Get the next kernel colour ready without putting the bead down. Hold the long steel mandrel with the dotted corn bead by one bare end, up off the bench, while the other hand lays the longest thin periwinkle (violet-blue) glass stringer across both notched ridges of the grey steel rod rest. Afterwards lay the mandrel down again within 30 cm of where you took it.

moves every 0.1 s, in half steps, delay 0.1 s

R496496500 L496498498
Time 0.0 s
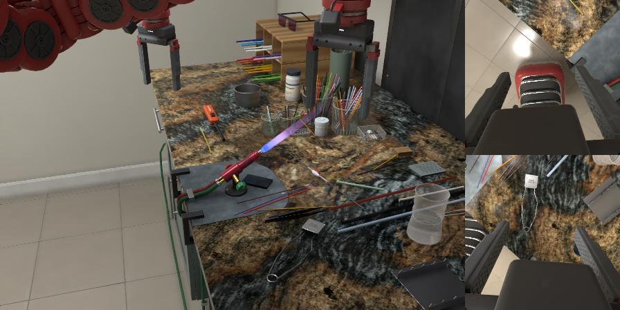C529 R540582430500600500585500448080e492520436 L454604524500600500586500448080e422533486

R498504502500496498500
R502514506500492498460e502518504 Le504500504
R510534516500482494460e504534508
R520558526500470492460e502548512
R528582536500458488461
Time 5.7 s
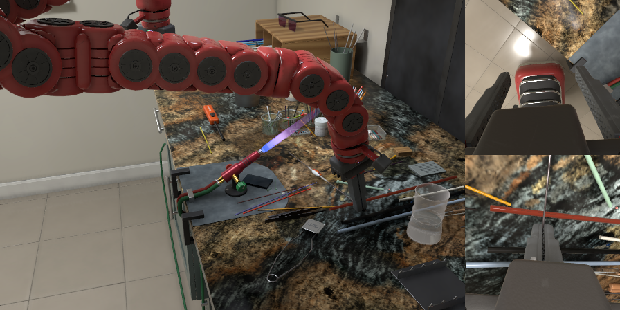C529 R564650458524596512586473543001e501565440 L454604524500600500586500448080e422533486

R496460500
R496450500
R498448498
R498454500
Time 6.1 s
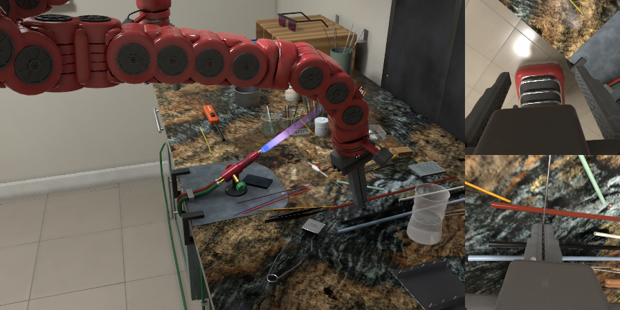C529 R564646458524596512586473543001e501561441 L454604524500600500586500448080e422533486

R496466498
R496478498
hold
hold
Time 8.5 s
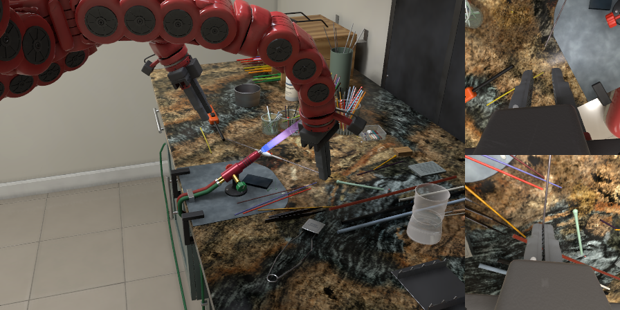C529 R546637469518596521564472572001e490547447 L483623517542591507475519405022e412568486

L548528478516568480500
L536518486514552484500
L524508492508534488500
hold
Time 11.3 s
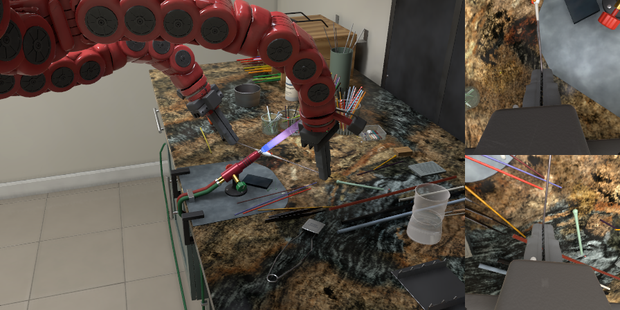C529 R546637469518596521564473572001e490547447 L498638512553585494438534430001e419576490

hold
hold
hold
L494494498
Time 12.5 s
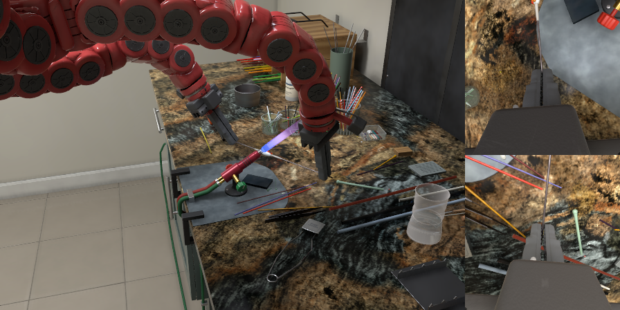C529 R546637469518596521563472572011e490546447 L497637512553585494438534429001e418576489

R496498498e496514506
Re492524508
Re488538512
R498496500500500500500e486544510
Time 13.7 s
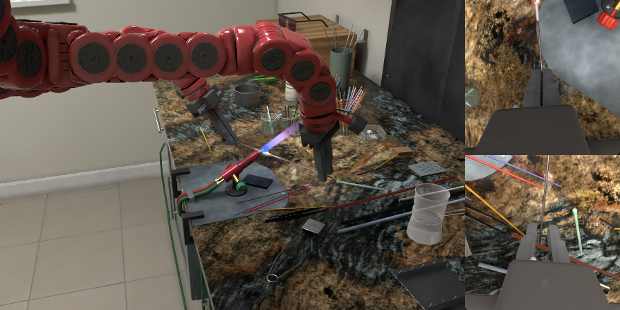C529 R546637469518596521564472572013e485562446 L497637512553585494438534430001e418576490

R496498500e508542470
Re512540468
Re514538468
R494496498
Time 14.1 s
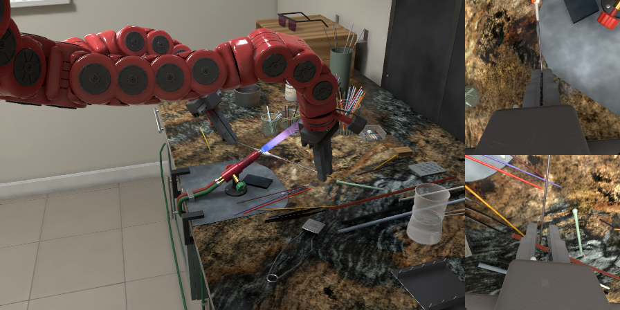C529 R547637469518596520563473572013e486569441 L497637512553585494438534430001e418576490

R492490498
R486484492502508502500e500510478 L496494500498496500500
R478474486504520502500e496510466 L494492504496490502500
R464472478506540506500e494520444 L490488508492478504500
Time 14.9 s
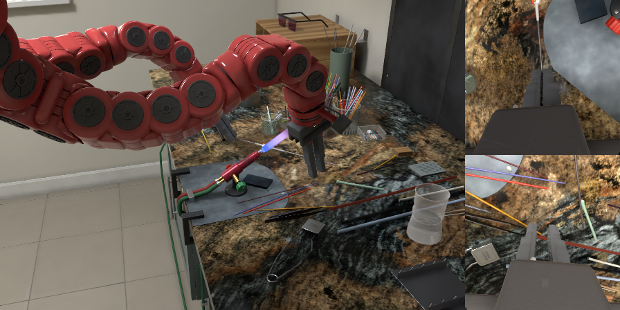C529 R541633466520596519578472556013e485576426 L497636514552586497446529421001e420572488

R418502466512590518500 L476478522474434516500e538404500
R416506470512590518500 L482476516478446514500
R416514476514590516500 L484482510484458510500
R414518482514590516500 L490486508492474506500
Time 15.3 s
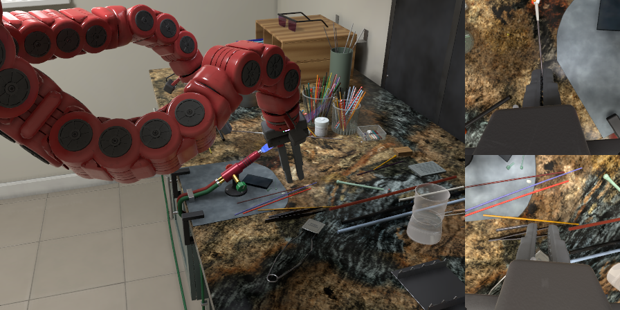C529 R528633460521597514597478508013e481579414 L494633518544590501479511403001e425558487

R414522486512590516500
R414522486512592518500
R414524488512592516500e474522482 L494496500
R416524490512588516500e476514480
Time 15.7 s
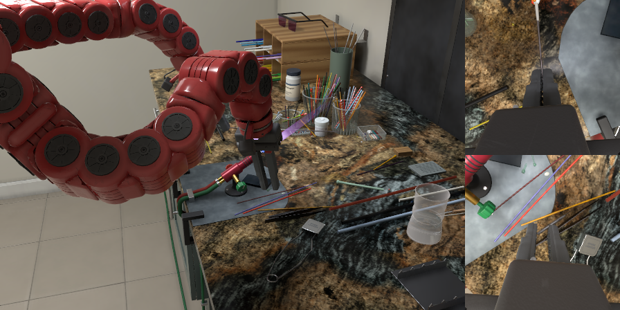C529 R515636457519597511591486461013e477582408 L493631519541591503490507401001e427554487

R420522490512582514500e478512484 L496496498500500500500
R434516492510570512500e482512490
R450512494508554510500e486508490
R468508496504534508500e494502496
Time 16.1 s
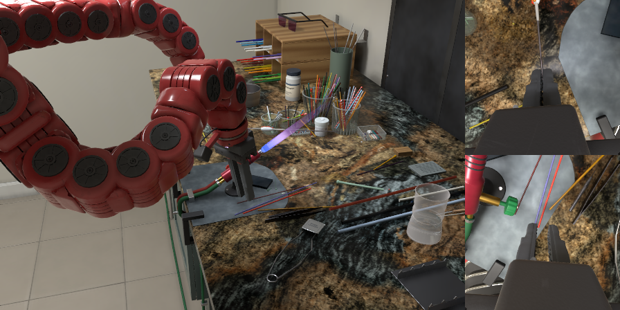C529 R502640456517598509566496425013e473585405 L493631519541591503490507401001e427554487

R482504496502518504500
R490500498
hold
hold
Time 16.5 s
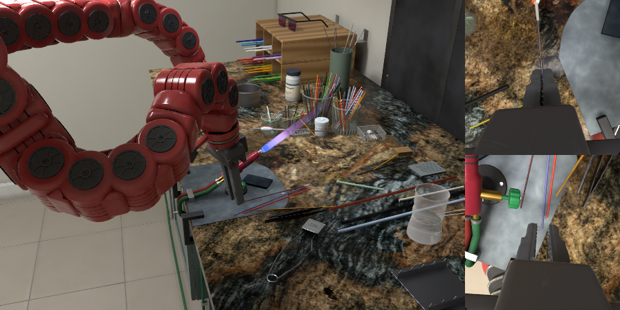C529 R499642455515598508554499416013e472585404 L493631519541591503490507401001e427554488

R498496500
hold
hold
hold
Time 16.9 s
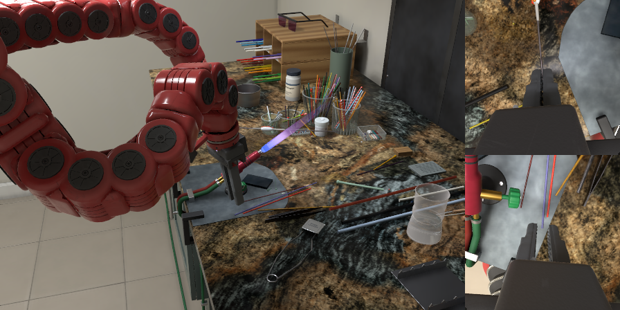C529 R499642455515598509553499415013e472585404 L493631519541591503490507401001e427554487

hold
R498498500
hold
hold
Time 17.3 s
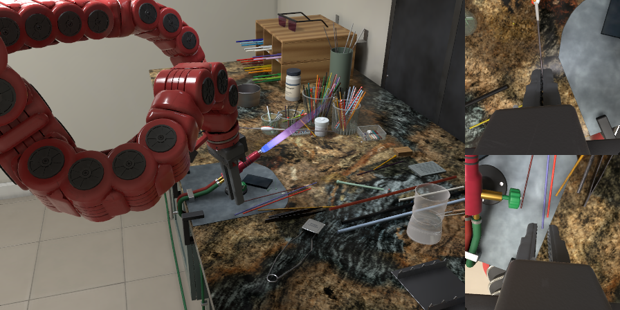C529 R499642455515598509553499415013e472585404 L493631519541591503490507401001e427554488

hold
R498504498498500506500
R498514498494500512500
R498528500490500518500
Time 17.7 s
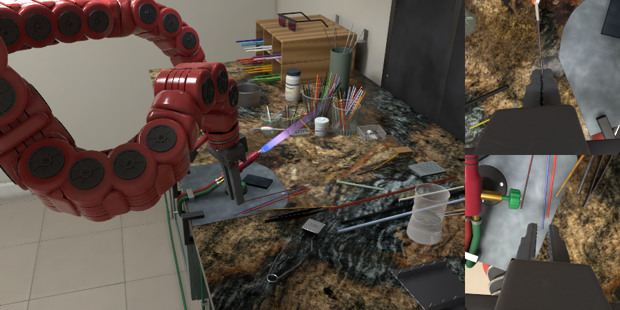C529 R499642455515599508553499415013e472585404 L493631519541591503490507401001e427554488

R496538500486500522500
R496538498486500520500
R496532498490500516500
R496522498
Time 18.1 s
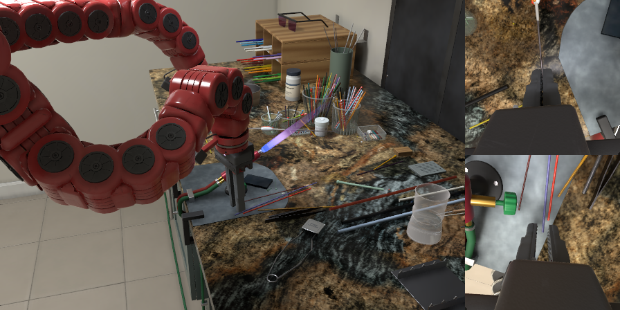C529 R499647455504600502553500415013e474587410 L493631519541591503490507401001e427554487

R496514498
hold
hold
hold
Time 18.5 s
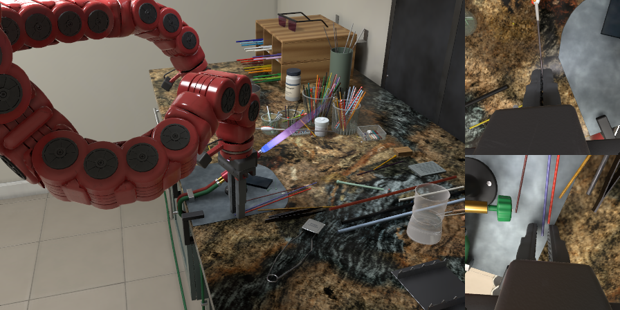C529 R499651455500600500553500415013e475588413 L493631519541591503490507401001e427554487

R496500500500500500487
hold
hold
hold
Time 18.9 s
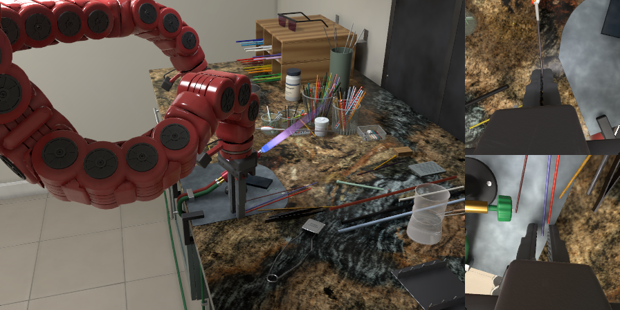C529 R499651455500600500553500415006e475588413 L493631519541591503490507401001e427554488

R498498500
R498492500502500496500
R498482500504500492500
R498468500508500486500
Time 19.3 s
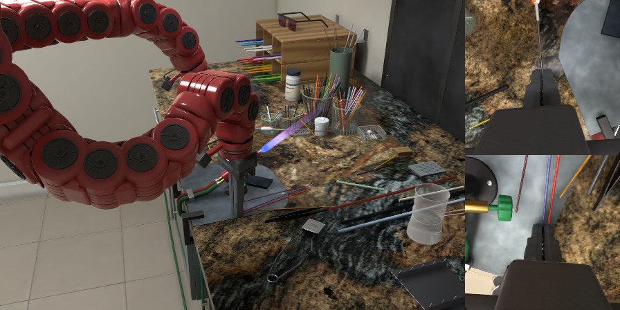C529 R499651455500600500553500415001e474588413 L493631519541591503490507401001e427554488

R496458500510500484500
R496458498510500484500
R496464498508500486500e494482474
hold
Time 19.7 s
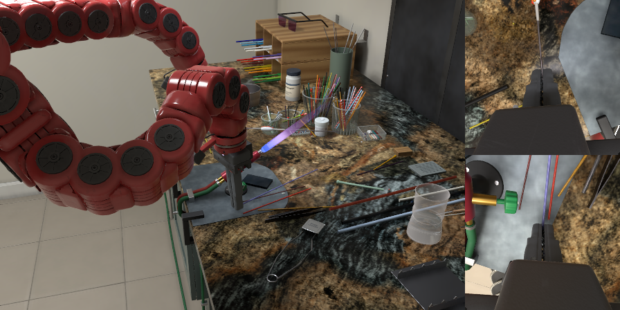C529 R499645455508600505553499415001e473586408 L493631519541591503490507401001e427554487

hold
R498494498
hold
hold
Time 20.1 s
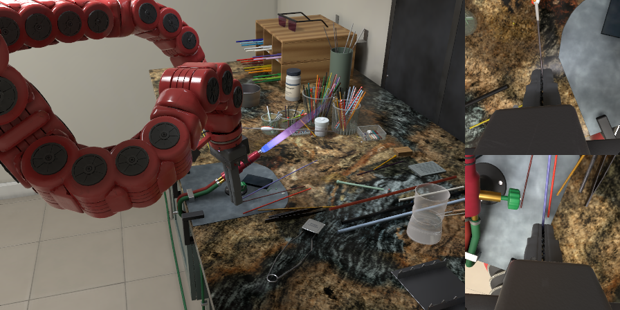C529 R499643455512599507553499415001e473585406 L493631519541591503490507401001e427554488

hold
hold
hold
R496498498
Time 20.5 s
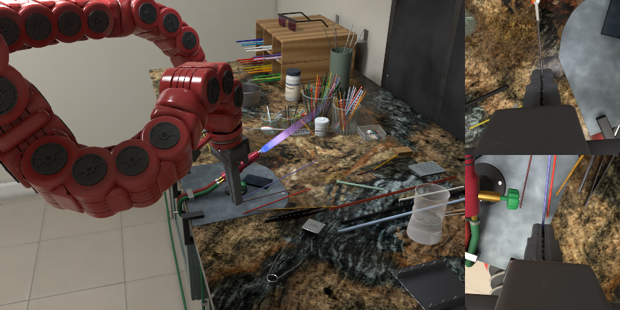C529 R499643455512599507553499415001e473585406 L493631519541591503490507401001e427554488

hold
hold
hold
R504494496502508500500
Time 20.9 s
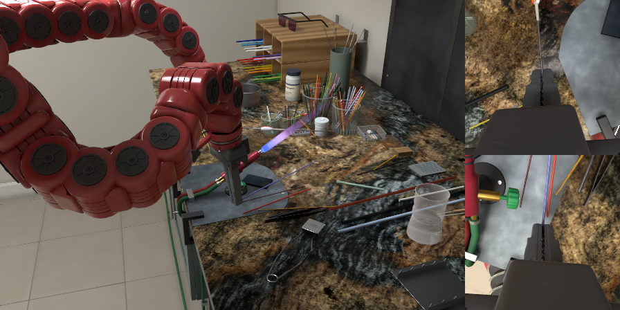C529 R499643455512599507553499415001e473585406 L493631519541591503490507401001e427554488

R514492492504520500500
R530488484508540500500
R544484478510556500500
R558480472514572502500
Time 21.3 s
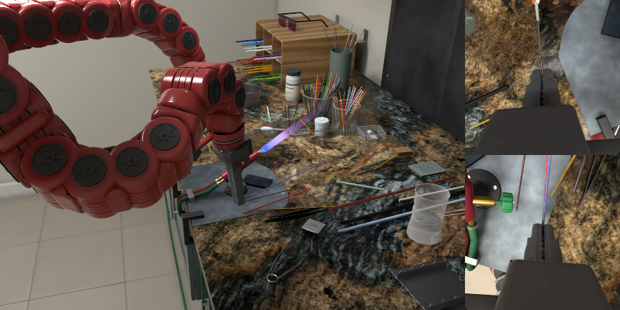C529 R501642454512599507546501411001e473585405 L493631519541591503490507401001e427554488

R566476468516582502500
R572474466516588502500
R578476464516592500500e520484490
R584480458516592502500
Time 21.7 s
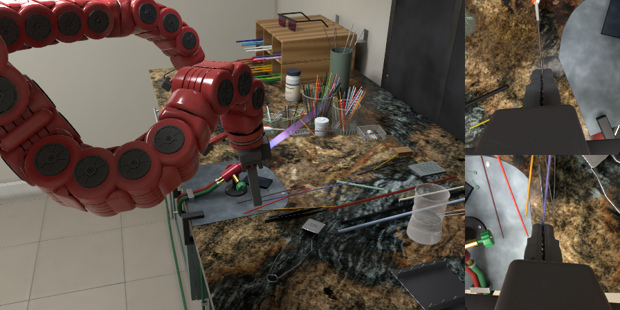C529 R509640450514599509513507401001e476584402 L493631519541591503490507401001e427554488

R592484452516594502500
R602486446516592500500e528498502 Le498504504
R608492440516594500500
R614494436516592500500
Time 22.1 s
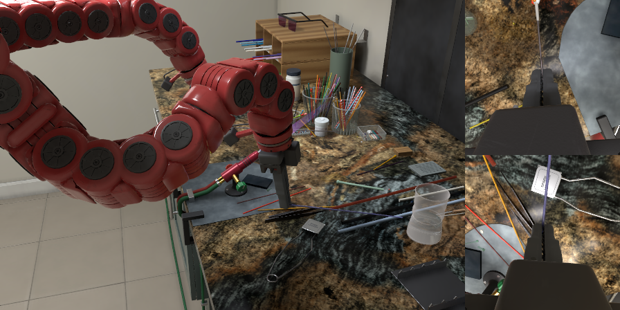C529 R523637444517598510464515408001e480582401 L493631519541591503490507401001e427554488

R618500436516588500500
R618504436512578500500
R620508440510566498500
R614516442508554498500e560468572
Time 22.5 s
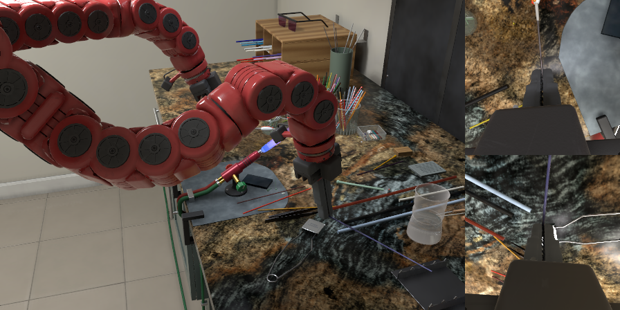C529 R544637433520597510422522442001e486580405 L493631519541591503491507401001e427554488

R608520448506544498500e572464566
R588518458504532498500e572462550
R568512470502522498500e562456536
R542504480 L496496498
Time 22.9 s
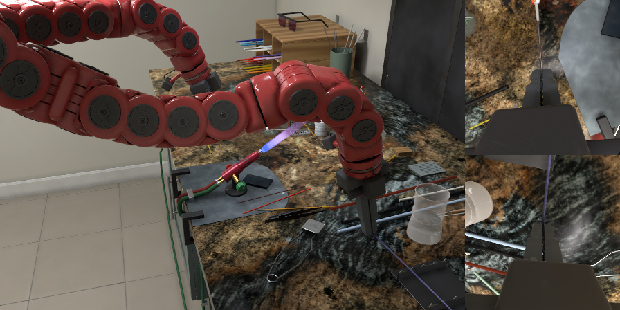C529 R561640424522597509409523467001e496574414 L493632519541591503490507401001e427554487

R522498490
L496496498
hold
R498496500
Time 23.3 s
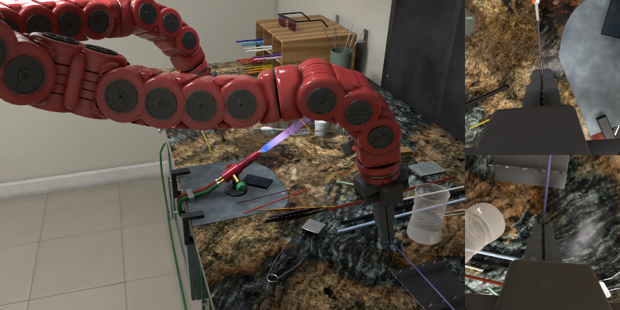C529 R567641422523597508407524471001e501570417 L493631519541591503490507401001e427554487

hold
hold
hold
hold
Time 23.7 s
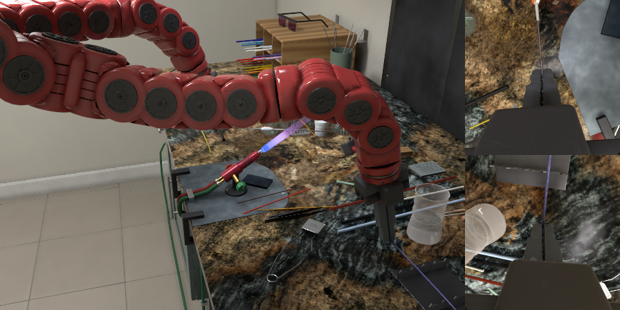C529 R567641422523597507407524471001e501570417 L493631519541591503490507401001e427554487

R496496502
hold
hold
R496496500
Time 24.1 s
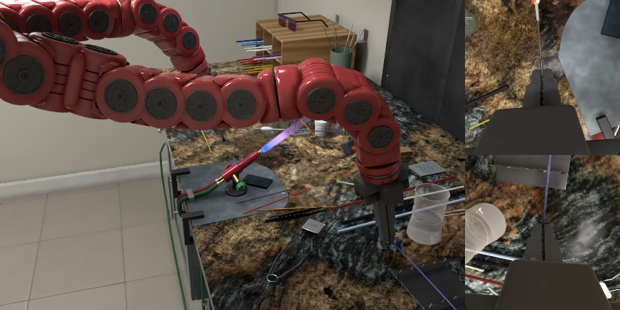C529 R567641422523597507407524471001e501570417 L493631519541591503490507401001e427554487

hold
hold
R496500500
R496506498
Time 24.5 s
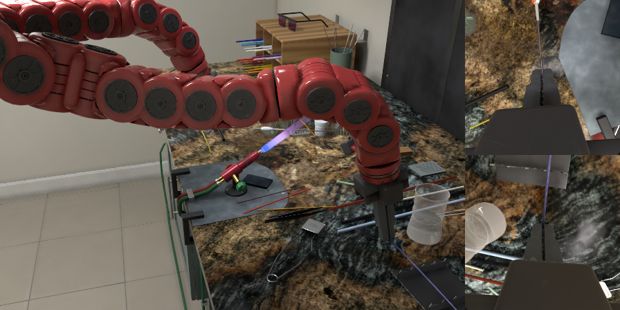C529 R567641423523597507407524471001e501570417 L493631519541591503490507401001e427554487

R494514498
R494520498
R494522500
R496520500498498500500
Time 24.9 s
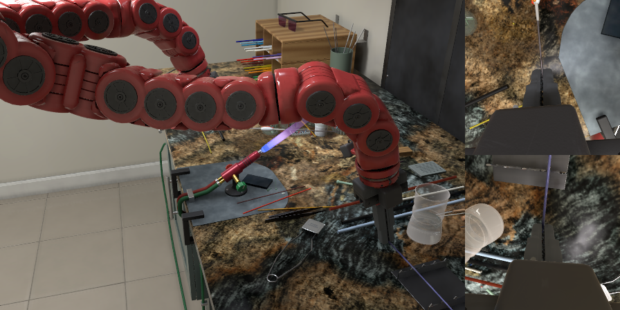C529 R567643422523597507407524471001e501571417 L493631519541591503490507401001e427554487

R496514500
R498506500
hold
R498498498500500500510
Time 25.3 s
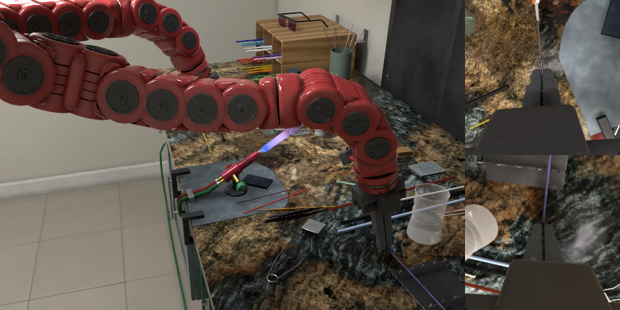C529 R566646423523597507408524470001e501572417 L493631519541591503490507401001e427554487

R496496498500500500508
hold
hold
hold
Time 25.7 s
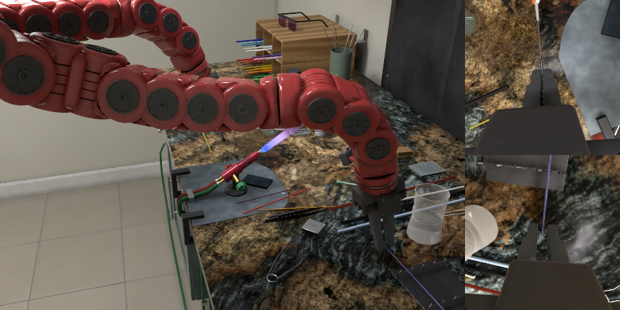C529 R567647422523597507408524470009e501572418 L493631519541591503490507401001e427554487

R496490498
R494480498
R494456498
R494430500500500498522
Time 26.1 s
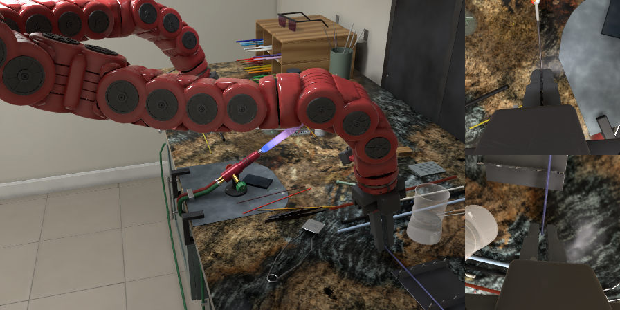C529 R566646422522597507408523470008e501572417 L493631519541591503490507401001e427554487

R496404502
R496394500
R500402500
R498422500e512458504
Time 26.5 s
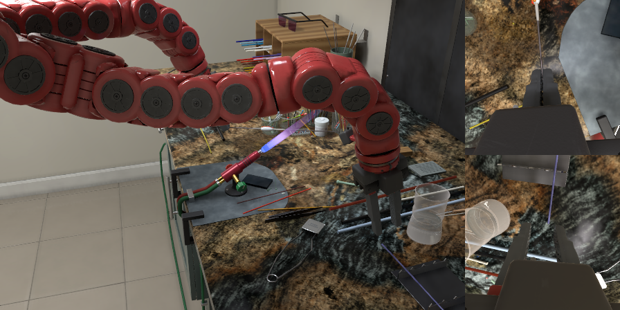C529 R566636422524597507408524470028e500567417 L493631519541591503490507401001e427554487

R498452500
hold
hold
hold
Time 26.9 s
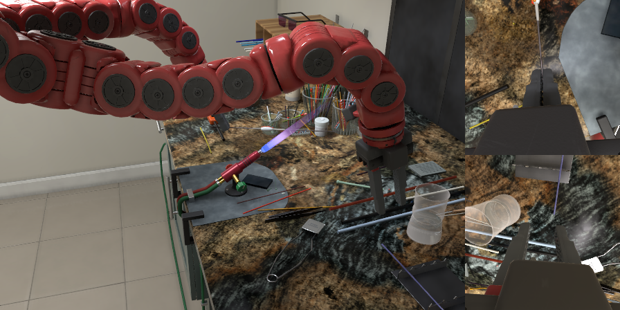C529 R566625423523597507408524470030e501562417 L493631519541591503490507401001e427554487

hold
hold
hold
hold
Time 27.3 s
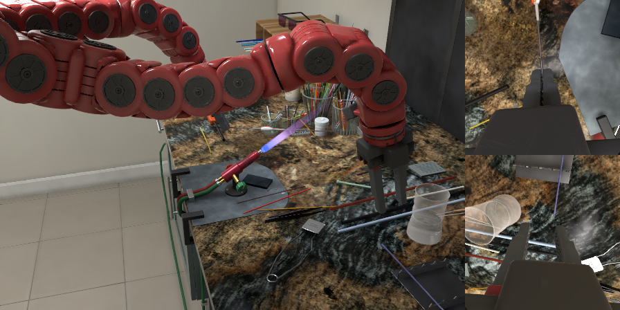C529 R567624423523597507408524470030e501562417 L493631519541591503490507401001e427554487

R498498496
hold
hold
R496496498
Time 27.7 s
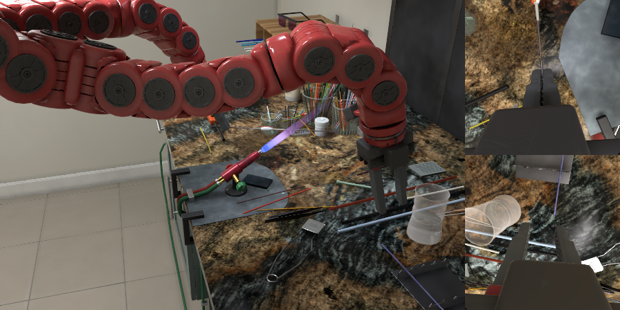C529 R567624422523597507408524470030e501562417 L493631519541591503490507401001e427554487

hold
hold
L496508498
L496520498
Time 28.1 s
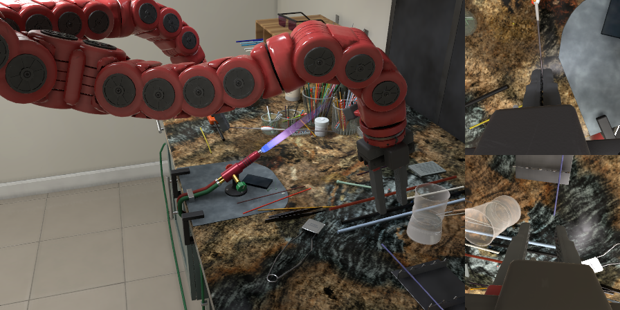C529 R567624422523597507408524470030e501562417 L493631519541591503490507401001e427554487

L496542498
L496560498
L496572498
L496574498
